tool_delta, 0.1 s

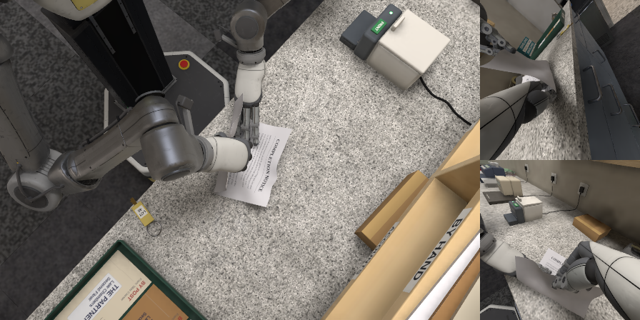R -29 819 232, -9 91 40, 97 18 -17, 0, tips 18 46 135, 19 58 137, 7 48 68, -11 47 60. L 30 966 370, 26 96 -7, 22 1 98, 38, tips 31 -106 99, 28 -156 104, 4 -166 110, -19 -156 106. Camera 953, -1 97 23, 100 1 0

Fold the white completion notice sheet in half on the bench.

R500500500500500500501t501515494i501482494m500500500r500500500 L507502500497500493499t500500499i500501501m500500500r500500500
